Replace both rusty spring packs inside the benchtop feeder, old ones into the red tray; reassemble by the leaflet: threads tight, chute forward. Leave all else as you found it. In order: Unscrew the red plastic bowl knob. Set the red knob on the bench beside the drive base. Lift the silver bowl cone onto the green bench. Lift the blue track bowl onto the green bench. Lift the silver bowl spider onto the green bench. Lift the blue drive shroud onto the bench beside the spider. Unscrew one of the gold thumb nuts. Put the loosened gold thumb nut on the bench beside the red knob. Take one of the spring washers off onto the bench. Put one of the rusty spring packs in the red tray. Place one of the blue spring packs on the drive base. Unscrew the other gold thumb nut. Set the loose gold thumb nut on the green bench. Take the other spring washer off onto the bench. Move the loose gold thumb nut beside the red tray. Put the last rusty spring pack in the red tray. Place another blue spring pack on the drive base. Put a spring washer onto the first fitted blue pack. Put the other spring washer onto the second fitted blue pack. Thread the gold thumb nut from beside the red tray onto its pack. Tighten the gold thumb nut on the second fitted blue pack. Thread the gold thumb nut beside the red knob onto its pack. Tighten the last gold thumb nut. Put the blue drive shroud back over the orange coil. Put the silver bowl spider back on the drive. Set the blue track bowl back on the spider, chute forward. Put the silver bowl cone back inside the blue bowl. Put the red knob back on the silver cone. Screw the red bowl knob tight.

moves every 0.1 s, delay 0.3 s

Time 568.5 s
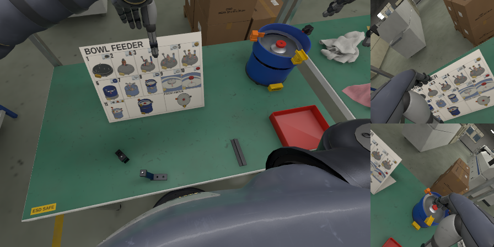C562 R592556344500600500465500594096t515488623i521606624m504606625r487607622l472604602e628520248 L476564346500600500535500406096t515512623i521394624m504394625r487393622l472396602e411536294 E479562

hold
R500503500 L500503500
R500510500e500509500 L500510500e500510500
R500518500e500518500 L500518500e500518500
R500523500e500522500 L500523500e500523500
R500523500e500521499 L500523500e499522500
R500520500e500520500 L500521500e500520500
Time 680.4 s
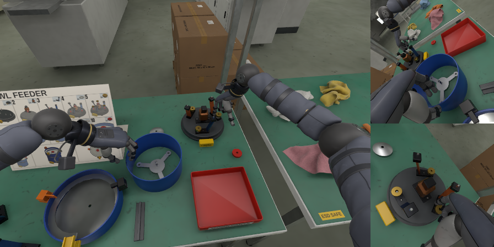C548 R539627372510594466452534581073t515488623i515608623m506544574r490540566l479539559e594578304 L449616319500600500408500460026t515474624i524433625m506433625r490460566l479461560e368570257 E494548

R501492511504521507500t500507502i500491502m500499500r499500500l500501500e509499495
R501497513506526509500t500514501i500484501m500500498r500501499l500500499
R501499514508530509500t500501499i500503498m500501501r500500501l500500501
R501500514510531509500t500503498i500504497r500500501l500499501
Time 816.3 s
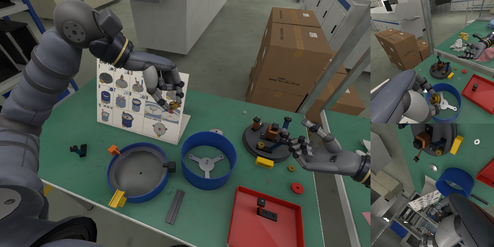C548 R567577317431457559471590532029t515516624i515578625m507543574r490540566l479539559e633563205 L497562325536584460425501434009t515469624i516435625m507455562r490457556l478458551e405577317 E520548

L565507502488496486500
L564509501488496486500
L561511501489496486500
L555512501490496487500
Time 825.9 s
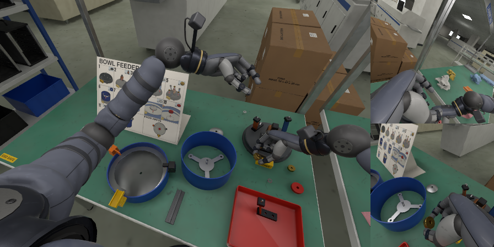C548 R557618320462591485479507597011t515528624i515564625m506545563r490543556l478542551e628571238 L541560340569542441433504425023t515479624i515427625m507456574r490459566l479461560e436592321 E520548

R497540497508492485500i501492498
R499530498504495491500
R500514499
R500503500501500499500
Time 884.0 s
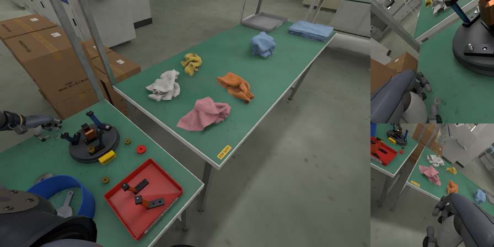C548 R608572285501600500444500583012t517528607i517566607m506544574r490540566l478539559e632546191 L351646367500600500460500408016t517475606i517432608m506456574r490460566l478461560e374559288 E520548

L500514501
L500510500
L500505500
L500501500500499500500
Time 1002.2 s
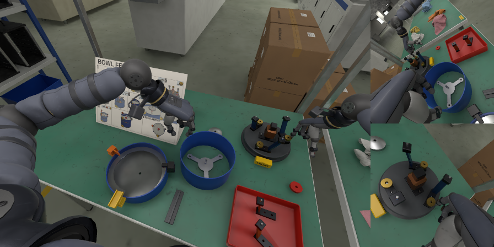C548 R608628339494594466494534594072t515488623i513607623m506543574r490540566l478539560e622567253 L495600332500600499400500505017t515476624i515431625m506457574r490460566l478461559e397570314 E520548

R480500504i507499501
R482499510i507505500
R491499515i505508498
R500500517i502507498
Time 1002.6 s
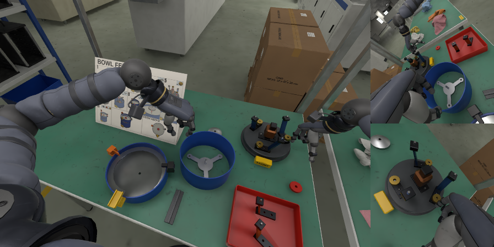C548 R603628336494594466495534594068t515488623i513599625m506543574r490540566l478539560e622567253 L495600332500600500400500505017t515476624i515431625m506457574r490460566l478461559e397570315 E520548

R508501512i499504498
R513500507i497501500
R515499501
R515499496i497497501
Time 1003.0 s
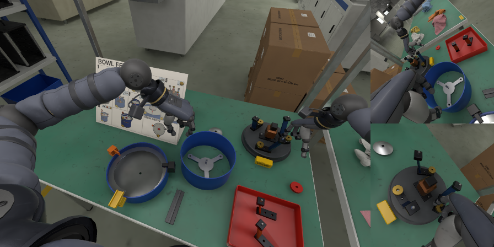C548 R601628341494594465494534594072t515488623i519606624m506543574r490540566l478539560e620567257 L495600332500600499400500505017t515476624i515431625m506457574r490460566l478461559e398570314 E520548

R512500491
R506501487i498494502
R499501485i499494502
R492500486i501493502
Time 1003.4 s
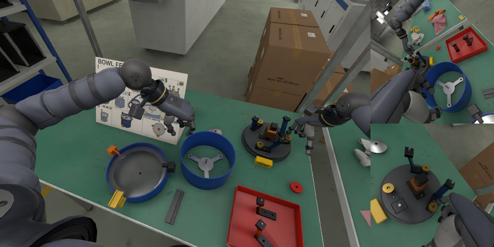C548 R607628342494594466493534594073t515488623i516610622m506543574r490540566l478539560e621567256 L495600332500600499400500505017t515476624i515431625m506457574r490460566l478461559e398570314 E520548

R486500491
R482500497i503498501
R481500505i504501500
R485500511i503504499e494498511
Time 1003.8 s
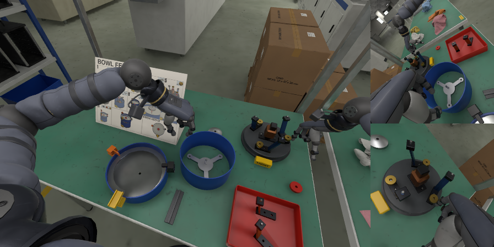C548 R606628336494594466494534594070t515488623i512602624m506543574r490540566l478539560e623567252 L495600332500600500400500505017t515476624i515431625m506457574r490460566l478461559e397570314 E520548

R493499515
R501499515i501504499
R508500512
R514500508i498502499
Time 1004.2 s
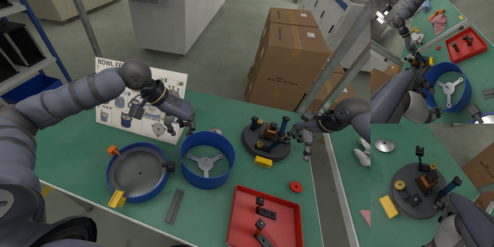C548 R600628338494594466494534594068t515488623i517598625m506543574r490540566l478539560e621567256 L495600332500600500400500505017t515476624i515431625m506457574r490460566l478461559e398570314 E520548

R518500503500501500500i498500500
R519500497i497496501
R515500490i496491502
R509501484i496487503
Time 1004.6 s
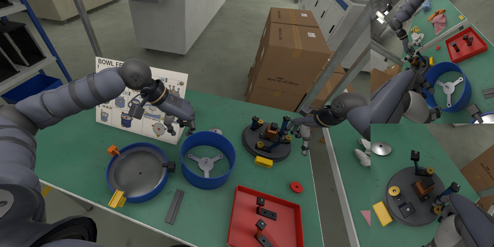C548 R603628343494594465492534594071t515488623i520604624m506543574r490540566l478539560e620567258 L495600332500600500400500505017t515476624i515431625m506457574r490460566l478461559e398570314 E520548

R501501482i496484504
R492500484i499485504
R486500491i500497501
R485500499i501509498
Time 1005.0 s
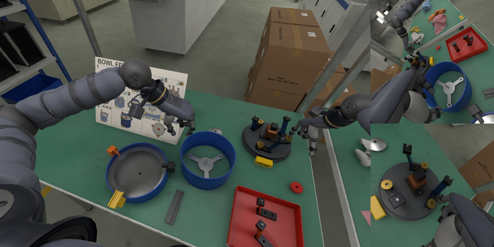C548 R608628339493594466494534594070t515488623i514603624m506543574r490540566l478539560e622567253 L495600332500600499400500505017t515476624i515431625m506457574r490460566l478461559e397570314 E520548

R485501505i501512497
R488500510
R493499514i501510498
R498499518i501511497
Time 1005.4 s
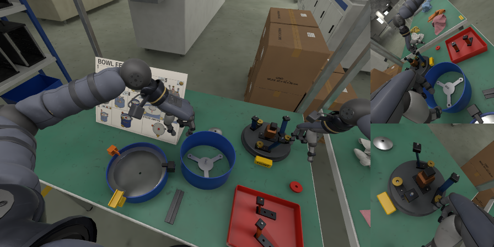C548 R602628336494594465494534594068t515488623i514598625m506543574r490540566l478539560e623567253 L495600332500600499400500505017t515476624i515431625m506457574r490460566l478461559e398570314 E520548

R507500520i500511496
R513500517i499505498e491497515
R511500509i499499500e496495507
Ri500497501e499498502
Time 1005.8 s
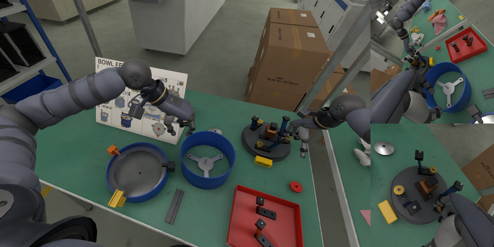C548 R600628342493593465494534594072t515488623i516606623m506543574r490540566l478539560e619568259 L495600332500600500400500505017t515476624i515431625m506457574r490460566l478461559e398570314 E520548

L500499499
Ri500498501
Ri500499501
hold
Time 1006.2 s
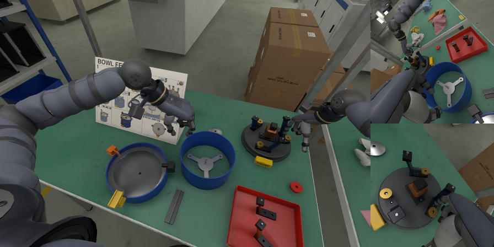C548 R603628346493594465494534594072t515488623i515607623m506543574r490540566l478539560e617567261 L495600332500600500400500505017t515476624i515431625m506457574r490460566l478461559e397570314 E520548

hold
hold
hold
hold
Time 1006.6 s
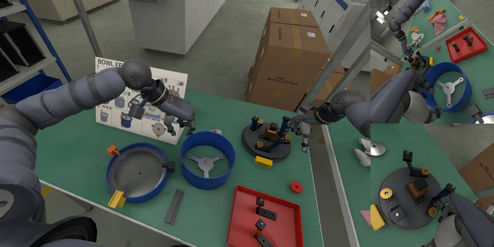C548 R603628346493594465494534594071t515488623i515606624m506543574r490540566l478539560e617567261 L495600332500600499400500505017t515476624i515431625m506457574r490460566l478461559e397570314 E520548

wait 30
R508499494
R515499488
R513500484
R505500483
R497500484
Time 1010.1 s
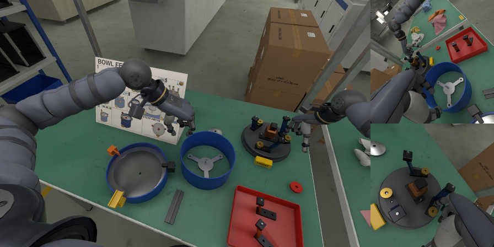C548 R606628344494594465494534594071t515488623i515605624m506543574r490540566l478539560e619567258 L495600332500600499400500505017t515476624i515431625m506457574r490460566l478461559e398570314 E520548

R491500487500499500500
R485500492
R481500498
R480500504i506499501 L498500500
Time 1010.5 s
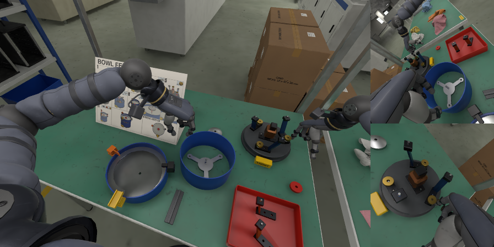C548 R607628338494594466494534594072t515488623i513606623m506543574r490540566l478539560e623567252 L495600332500600499400500505017t515476624i515431625m506457574r490460566l478461559e397570314 E520548

R481500511i507504499
R490500515i505507498
R499500517i504511497
R509500513i501507498
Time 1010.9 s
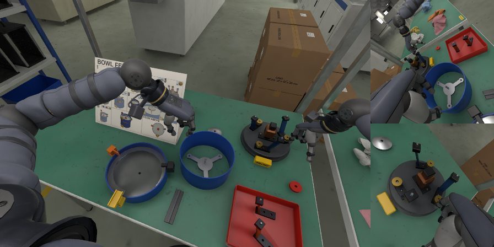C548 R601628337494594466494534594067t515488623i514598626m506543574r490540566l478539560e622567254 L495600333500600500400500505017t515476624i515431625m506457574r490460566l478461559e397570315 E520548

R512500507i498502499 L502500499
R509500503i497499500
Ri497497501
Ri498497501
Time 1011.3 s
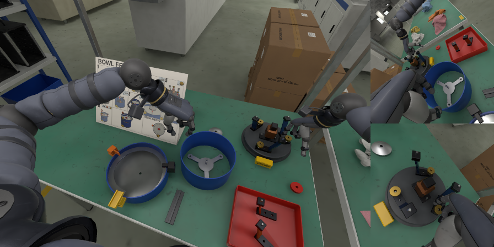C548 R602628342494594465493534594073t515488623i519608623m506543574r490540566l478539560e619567258 L495600332500600499400500505017t515476624i515431625m506457574r490460566l478461559e397570314 E520548

Ri498496501
R500500499
hold
hold
